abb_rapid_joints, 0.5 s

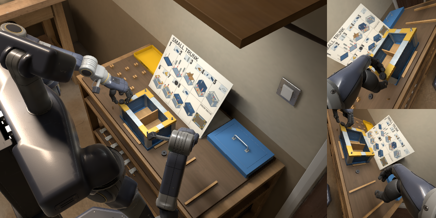R joints 51 38 -55 123 50 -99 -3, 412 -148 218, 0 0 -100, 77 63 0, 34, tips 15 22 124, 23 71 126, 7 72 125, -10 40 66, -21 39 59. L joints 85 92 -117 120 69 -30 15, 388 257 138, -1 0 -100, -87 49 1, 27, tips 15 -26 124, 24 -67 125, 6 -68 125, -10 -40 66, -21 -39 59. Torso joints 653. Base. Camera -33 -646 1222, 38 53 -76, 81 -59 0
T_ROB_R: MoveAbsJ [51.4,38.2,-55.4,122.6,49.7,-98.9,-3.0], vmax, fine, tool0;
T_ROB_R: g_MoveTo 33.9;
T_ROB_R: Set_thumb [14.9,22.4,124.1];
T_ROB_R: Set_index [23.5,70.8,125.7];
T_ROB_R: Set_middle [6.8,71.6,125.4];
T_ROB_R: Set_ring [-9.9,40.2,65.8];
T_ROB_R: Set_little [-21.1,39.3,59.3];
T_ROB_L: MoveAbsJ [84.8,92.5,-116.7,120.4,68.7,-29.6,14.6], vmax, fine, tool0;
T_ROB_L: g_MoveTo 26.8;
T_ROB_L: Set_thumb [15.1,-25.5,124.0];
T_ROB_L: Set_index [23.7,-66.7,125.0];
T_ROB_L: Set_middle [6.2,-67.9,125.2];
T_ROB_L: Set_ring [-10.1,-40.3,65.8];
T_ROB_L: Set_little [-21.3,-39.1,59.3];
Set_torso [652.6];
Set_base [0.0,0.0,0.0];

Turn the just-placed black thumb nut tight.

T_ROB_R: MoveAbsJ [51.5,38.0,-55.5,122.7,49.6,-98.8,-3.2], vmax, fine, tool0;
T_ROB_R: g_MoveTo 34.2;
T_ROB_R: Set_thumb [15.0,22.0,124.9];
T_ROB_R: Set_ring [-10.0,40.2,65.3];
T_ROB_R: Set_little [-21.7,39.3,58.6];
T_ROB_L: MoveAbsJ [82.4,96.8,-119.2,117.4,84.9,-24.3,-3.5], vmax, fine, tool0;
T_ROB_L: g_MoveTo 18.3;
T_ROB_L: Set_thumb [15.3,-30.8,124.0];
T_ROB_L: Set_index [23.8,-66.1,125.2];
T_ROB_L: Set_middle [6.2,-64.1,124.4];
T_ROB_L: Set_ring [-10.2,-40.5,66.1];
T_ROB_L: Set_little [-20.9,-39.0,59.2];
